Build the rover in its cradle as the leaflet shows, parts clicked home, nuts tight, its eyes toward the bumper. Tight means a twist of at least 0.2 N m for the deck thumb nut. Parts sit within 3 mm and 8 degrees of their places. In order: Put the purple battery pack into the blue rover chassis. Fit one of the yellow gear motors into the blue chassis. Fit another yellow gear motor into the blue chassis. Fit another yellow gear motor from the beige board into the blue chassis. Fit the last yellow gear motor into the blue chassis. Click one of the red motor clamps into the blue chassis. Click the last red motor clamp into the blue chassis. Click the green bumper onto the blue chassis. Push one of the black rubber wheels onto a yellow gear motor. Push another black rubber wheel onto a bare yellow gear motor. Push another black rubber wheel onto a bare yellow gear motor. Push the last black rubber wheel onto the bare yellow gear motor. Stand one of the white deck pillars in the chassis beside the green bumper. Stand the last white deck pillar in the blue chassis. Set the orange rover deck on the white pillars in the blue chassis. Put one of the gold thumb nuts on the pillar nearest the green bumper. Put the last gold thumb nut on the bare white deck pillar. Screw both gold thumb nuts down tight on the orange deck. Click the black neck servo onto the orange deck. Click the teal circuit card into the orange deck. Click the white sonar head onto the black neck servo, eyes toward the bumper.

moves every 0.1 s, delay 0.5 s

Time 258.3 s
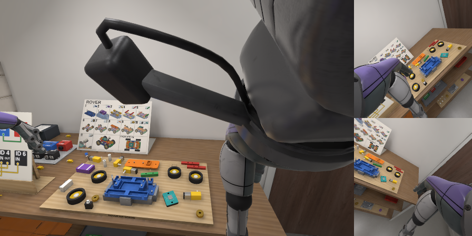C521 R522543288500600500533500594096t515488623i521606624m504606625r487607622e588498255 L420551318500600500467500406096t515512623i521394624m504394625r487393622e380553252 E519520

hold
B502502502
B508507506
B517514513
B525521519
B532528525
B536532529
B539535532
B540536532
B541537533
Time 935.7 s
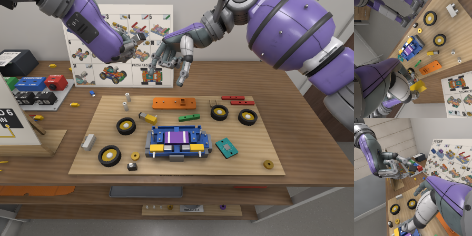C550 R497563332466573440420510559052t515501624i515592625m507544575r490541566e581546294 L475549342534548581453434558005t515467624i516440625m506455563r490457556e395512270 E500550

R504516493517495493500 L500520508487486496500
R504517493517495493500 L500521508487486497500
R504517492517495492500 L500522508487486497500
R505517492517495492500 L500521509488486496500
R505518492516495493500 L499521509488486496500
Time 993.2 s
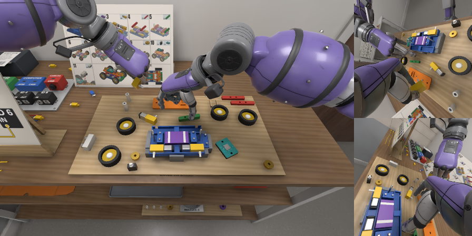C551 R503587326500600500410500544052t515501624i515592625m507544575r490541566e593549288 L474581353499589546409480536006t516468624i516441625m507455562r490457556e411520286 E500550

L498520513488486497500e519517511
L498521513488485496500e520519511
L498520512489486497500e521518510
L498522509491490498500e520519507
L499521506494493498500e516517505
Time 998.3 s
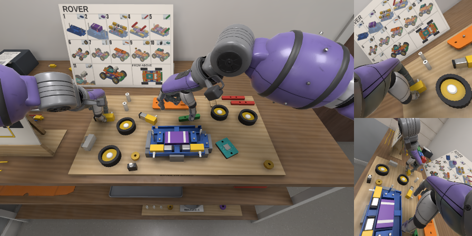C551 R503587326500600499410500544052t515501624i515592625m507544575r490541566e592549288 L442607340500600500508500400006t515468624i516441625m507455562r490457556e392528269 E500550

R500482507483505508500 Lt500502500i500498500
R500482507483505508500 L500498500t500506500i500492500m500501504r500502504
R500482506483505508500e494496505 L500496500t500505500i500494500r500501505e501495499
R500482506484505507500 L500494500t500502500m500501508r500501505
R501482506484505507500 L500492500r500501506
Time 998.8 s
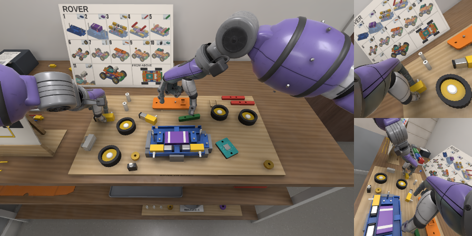C551 R502580328490597479413502549052t515501624i515592625m507544575r490541566e590547289 L442607340500600500508500400009t515471624i515438626m507455562r490457556e392528268 E500550

R500483506483505508500 L500489499m499500506
R501484505483505508500 L500489499t500501500i500499500m499501504r500501504
R501483505483505508500 L500490500t500501500m500500502
R500483505483505507500 L500492500m500500502
R500483505483505507500 L500495500
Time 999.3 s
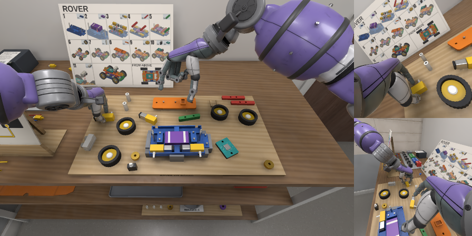C551 R502570331474584452417506556052t515501624i515592625m507544575r490541566e586546292 L442605339500600500508500400017t515476624i515432625m507456568r490458561e392526268 E500550

R500484505483504507500
R500484505483504508500
R500484505483505508500
R501484504483505507500
R501483504483505507500e499501500
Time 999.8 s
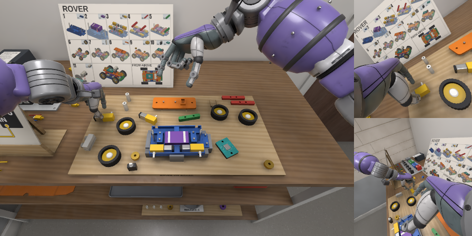C551 R502560333459561433421513560052t515501624i515592625m507544575r490541566e583547293 L442600339500600500508500400017t515476624i516430625m506457574r490460566e391525267 E500550

R500484504483505508500e500502499
R500484504484505508500
R500485503483505508500
R500485504483505507500
R499488505483505507500
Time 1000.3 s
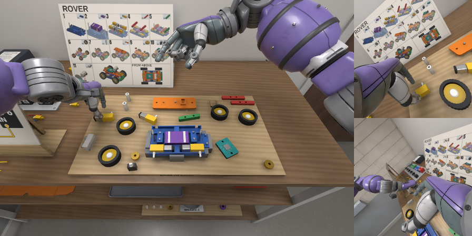C550 R501550335446532422424522561052t515501624i515592625m507544575r490541566e580548294 L442600339500600500508500400017t515476624i516430625m506457574r490460566e391525267 E500550

R498492506484505508500
R498499507486504507500
R499503507489503505500
R499504505493502503500
hold
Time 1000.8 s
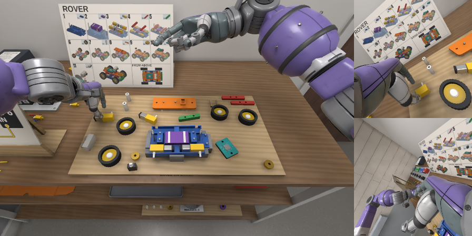C551 R501541337437501422426530560052t515501624i515592625m507544575r490541566e580551293 L442600339500600500508500400017t515476624i516430625m506457574r490460566e391525267 E500550

hold
hold
L500507500
L500515500t500498500i499503500
L501518499t500496500i500505500
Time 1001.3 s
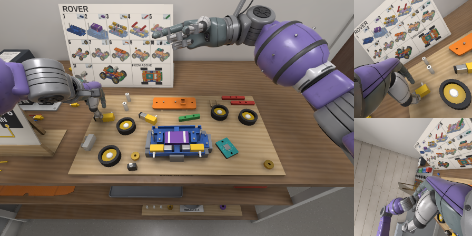C551 R500540340434480428426535558052t515501624i515592625m507544575r490541566e579555292 L442600339500600500508500400017t515476624i516430625m506457574r490460566e391525267 E500550

L500515500i500505500
L500509500t500497500i500505500
Lt500497500i500505500
Lt500497500i500505500
Lt500497500i501506500
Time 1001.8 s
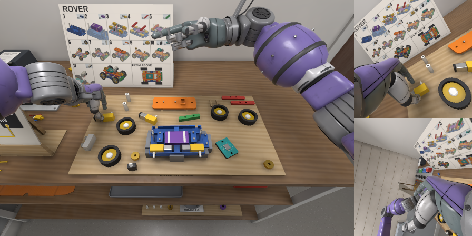C550 R500540340434480428427535558052t515501624i515592625m507544575r490541566e579555292 L442603339500600500508500400017t515476624i515431625m506457574r490460566e391526268 E500550

Lt500501500i500502499
Lt501491497i502511496m500500499r500500499
R498500500 L500498500500501500500t502480493i503520492m500500497r500500497
R485502502 L501490500500503501500t503471489i505525488e500492499
R473504504 L503481499499507503500t503473490m500500497r500500497e500487499
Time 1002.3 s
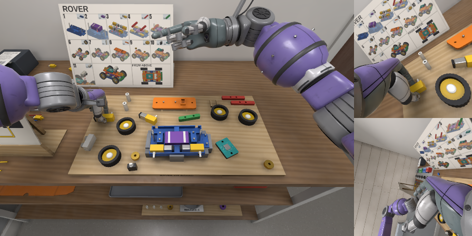C551 R500540340434480428427535558052t515501624i515592625m507544575r490541566e579555292 L442607339500600500508500400008t515470624i515438626m506456574r490460566e392528268 E500550

R470506501 L506480498499512505500t503473490i505525489m500500497r500500497e500486499
R474508497 L507483497499516508500m500500497
R485503496 L509483498499517508500m500500497r500500497
L509486497499518509500
L509486497499518508500i505525488m500500497r500499497e500498500
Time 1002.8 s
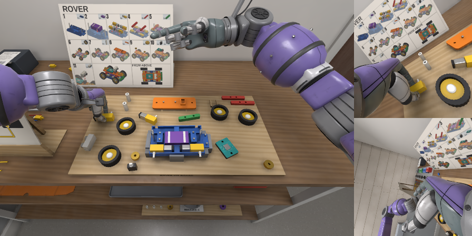C550 R496541341434480428426535558052t515501624i515592625m507544575r490541566e575555294 L442605339499600500505500400005t515469624i516441625m506456572r490459563e392526268 E500550

L509486497499518508500e501496500
L508486497500518508500
L508485497501518509500m500500497r500499498
L508484497502518509500
L507486496502518509500
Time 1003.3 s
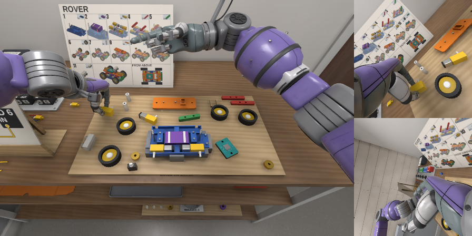C551 R487543340434480428426535558052t515501624i515592625m507544575r490541566e572556294 L446596338485599501476498403005t515469624i516441625m506456568r490459559e392521268 E500550

L506486496504517508500
L506485496505516508500
L506485496506516508500
L506485497506517508500e497499495
L505486497506517508500e496500494
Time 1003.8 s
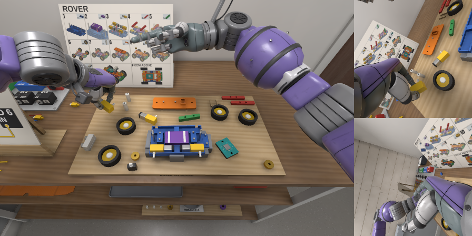C551 R487542340434480428427535558052t515501624i515592625m507544575r490541566e572556294 L449588337472596509449493414006t515469624i516441625m507456564r490458556e393517268 E500550

L505486496506517508500e497498494
L505486496506517508500e497498494
L505485496506517508500
L505485497506517508500e495501493
L504486497506517508500e495503493
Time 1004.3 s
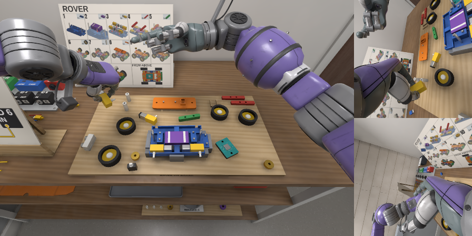C550 R488542340434480428427535558052t515501624i515592625m507544575r490541566e572556294 L452580335463588529425490435005t515469624i516441625m507456564r490458556e391515265 E500550

L504487496506517509500
L504486496506517509500
L505486496506516508500
L504486497506516507500
L502491498503510505500
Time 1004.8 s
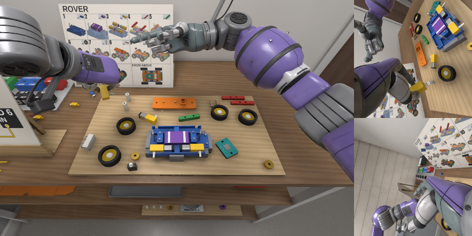C550 R488542340434480428427535558052t515501624i515592625m507544575r490541566e572556294 L455572334463578550410484459005t515469624i516441625m507456564r490458556e389515262 E500550

hold
hold
L500501501500500500500
L500500500501501500500
L502495499503507503500
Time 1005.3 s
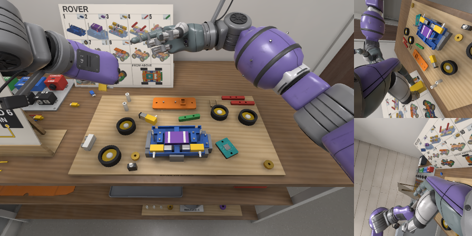C550 R487543340434480428427535558052t515501624i515592625m507544575r490541566e572556294 L457564333470567568405473484005t515469624i516441625m507456564r490458556e388514258 E500550

L503489497505513507500e497505496
L504485497506517508500e497505495
L504485497506517508500e495503493
L503485497506517508500
L504486497506517509500
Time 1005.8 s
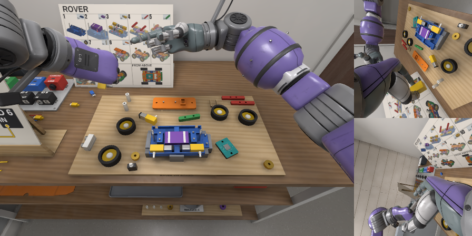C551 R487543340434480428427535558052t515501624i515592625m507544575r490541566e572556294 L457564333470566569405472486005t515469624i516441625m507456564r490458556e388514258 E500550

L503485498506517509500
L503486498506517508500
L503486498506517508500e498503497
L503485498506517508500
L503485498506517508500
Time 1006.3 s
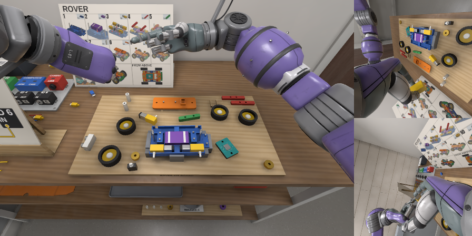C551 R487543340434480428427535558052t515501624i515592625m507544575r490541566e572556294 L460556332485554583410459511005t515469624i516441625m507456564r490458556e386515255 E500550

L503485498506517508500
L503486498506517509500
L503486498506517509500
L504485499507517508500
L504485499507517508500
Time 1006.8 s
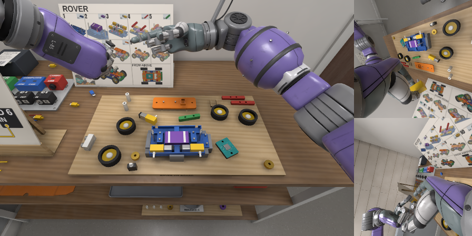C551 R487542340434480428427535558052t515501624i515592625m507544575r490541566e572556294 L462548331504544590424443531005t515469624i516441625m507456564r490458556e385515253 E500550

L503486499506517508500
L504488499507517508500
L505493498508517507500
L507498497508517506500
L508502497509516505500e500501500
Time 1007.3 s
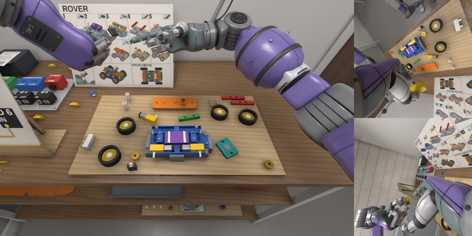C551 R488542340434480428427535558052t515501624i515592625m507544575r490541566e572556294 L465540330526536590445429544005t515469624i516441625m507456564r490458556e385514253 E500550

L509506497510516505500e499502499
L510508497511516504500e499505500
L511509498510515504500e500504502
L513508505507510503500
L515507511503505501500
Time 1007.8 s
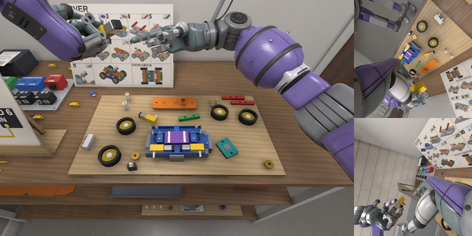C550 R487542340434480428427535558052t515501624i515592625m507544575r490541566e572556294 L468536329549529582470417547005t515469624i516441625m507456564r490458556e386514254 E500550

L510504509501502500500
L504502504
hold
hold
R504495498506499497500
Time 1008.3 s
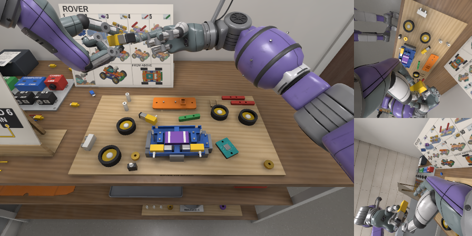C550 R487542340434480428427535558052t515501624i515592625m507544575r490541566e572556294 L475539329566520572486409538005t515469624i516441625m507456564r490458556e387515258 E500550

R507492495511497495500 Lt504473489i505524489m500499499r500499500
R509494493515496493500
R508500493516495492500
R507506495517495492500
R505511496517495492500 L500499501499499500500
